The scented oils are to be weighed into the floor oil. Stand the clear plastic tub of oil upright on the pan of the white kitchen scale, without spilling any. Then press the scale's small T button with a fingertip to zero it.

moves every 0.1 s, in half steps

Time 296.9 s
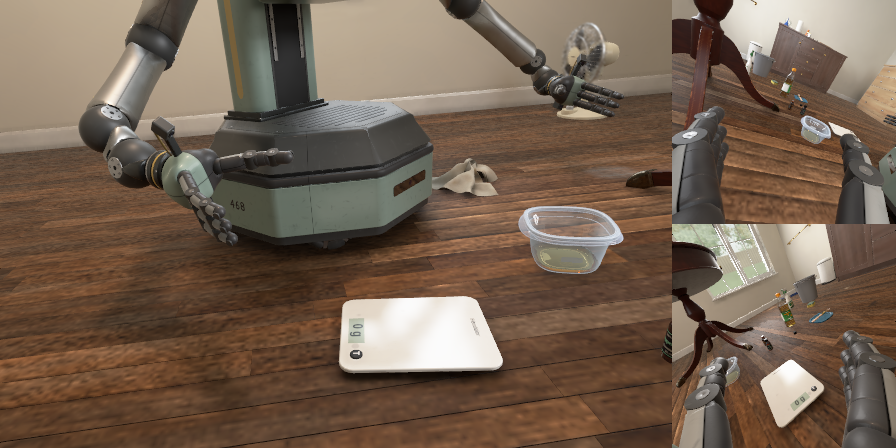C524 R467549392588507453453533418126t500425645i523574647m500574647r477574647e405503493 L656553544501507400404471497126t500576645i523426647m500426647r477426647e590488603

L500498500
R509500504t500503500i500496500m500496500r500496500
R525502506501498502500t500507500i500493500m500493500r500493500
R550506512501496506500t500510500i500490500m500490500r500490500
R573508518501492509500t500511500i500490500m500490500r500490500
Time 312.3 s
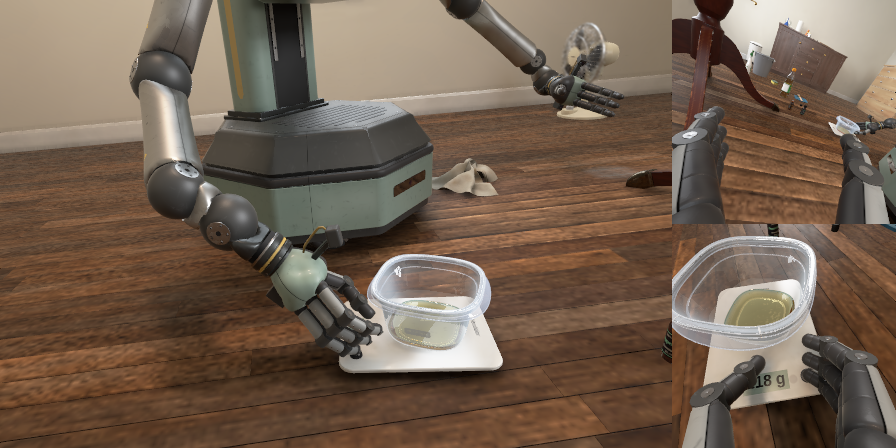C524 R501598381573567489486500401041t500469645i523529647m500529647r477529646e422517450 L656553544501507400404471497126t500576645i523426647m500426647r477426647e590488603

R500510500
R499512503502500499500
R499498503502500499500
hold
R500500500r500501501
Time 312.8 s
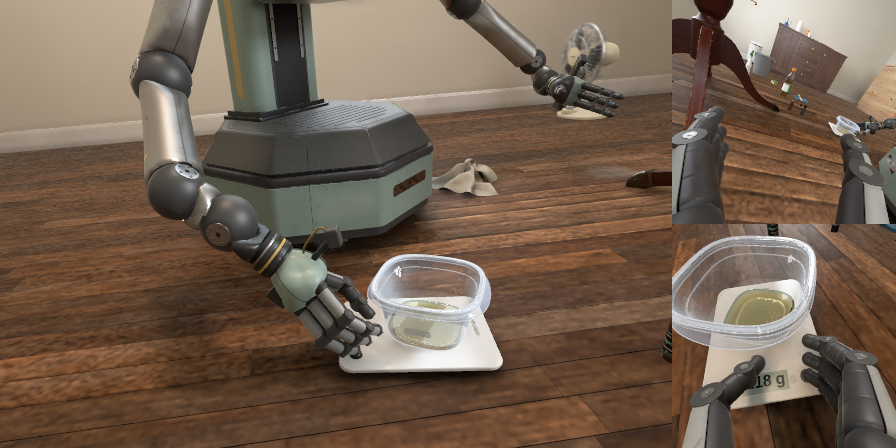C524 R501598381574567489486499401041t500469645i523529647m500529647r477529646e422517450 L656553544501507400404471497126t500576645i523426647m500426647r477426647e590488603

Rr500501501
hold
hold
R496486500
R488466500t500498500i500502500m500502500r500504501
R472446496t500495500i500505500m500506500r500506500
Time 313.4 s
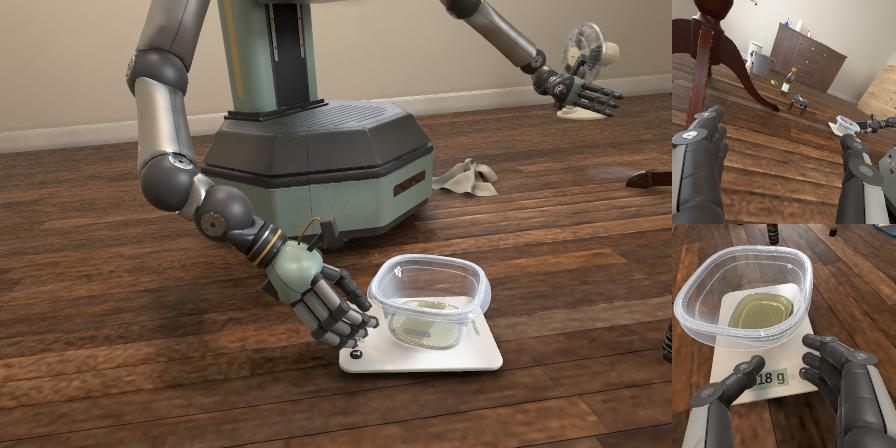C524 R499595381574567489486500401042t500469645i523529647m500529647r477530647e420516451 L656553544501507400404471497126t500576645i523426647m500426647r477426647e590488603

R458430493t500492500i500509500m500509500r500508499
R448422492t500489500i500511500m500511500r500510499
R444424493t500488500i500512500m500512500r500511500
R445428492t500488500i500511500m500511500r500511500
R447432491
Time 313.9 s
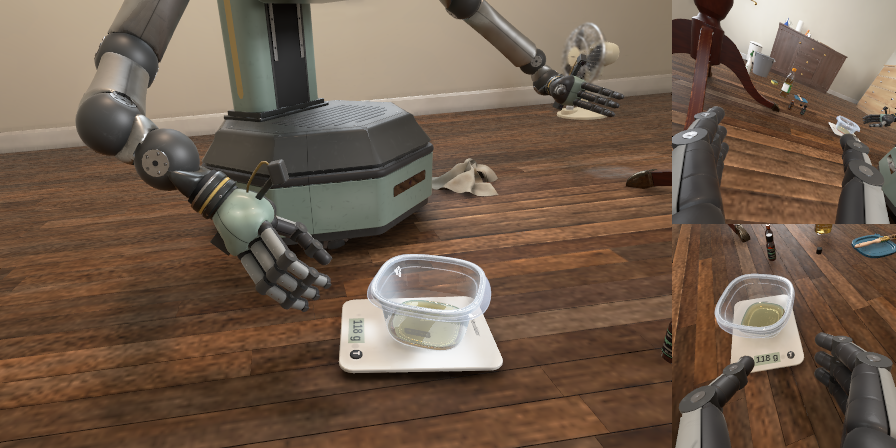C524 R484573379573567489486500401072t500455645i523545647m500545647r477545647e408509454 L656553544501507400404471497126t500576645i523426647m500426647r477426647e590488603

R456444494
R465456496
R476468496
R483480496
R492490498
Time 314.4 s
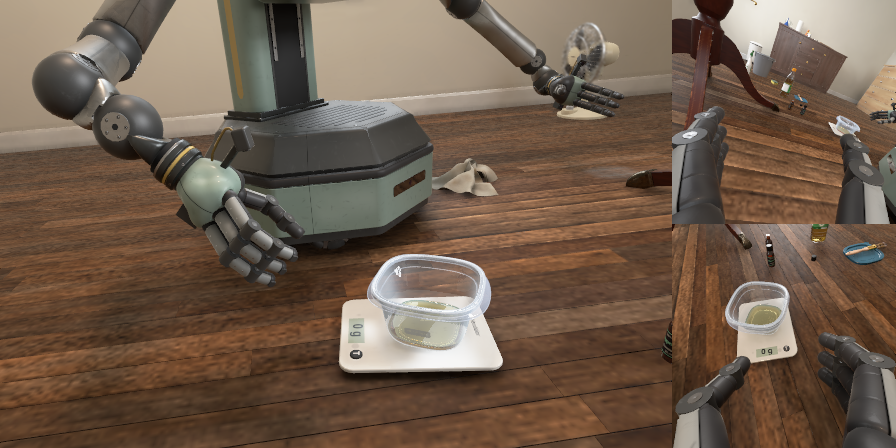C524 R477564378573567489486500401078t500451645i523547647m500547647r477548647e401504454 L656553544501507400404471497126t500576645i523426647m500426647r477426647e590488603

hold
hold
R500500500
hold
hold
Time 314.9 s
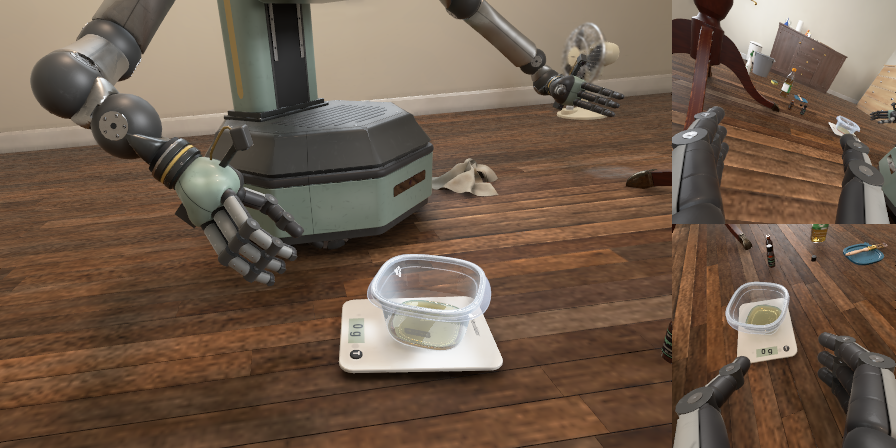C524 R477563378574567489486500401078t500451645i523547647m500547647r477548647e401504454 L656553544501507400404471497126t500576645i523426647m500426647r477426647e590488603

hold
hold
hold
hold
hold
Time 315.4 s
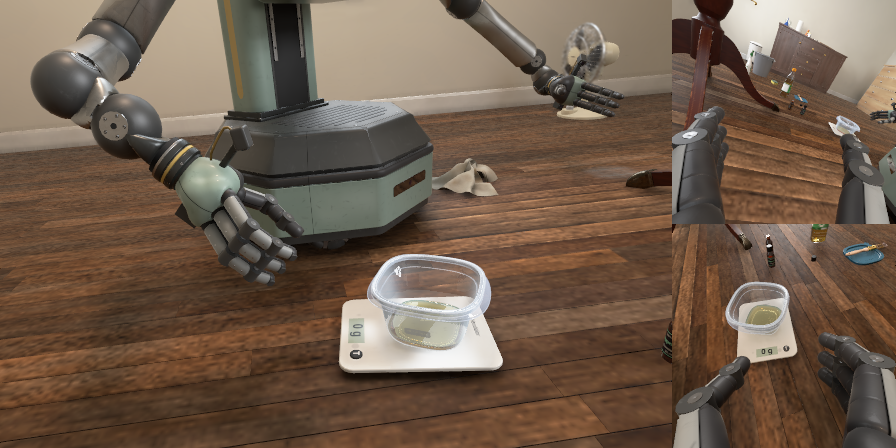C524 R477563378574567489486500401078t500451645i523547647m500547647r477548647e401504454 L656553544501507400404471497126t500576645i523426647m500426647r477426647e590488603

done
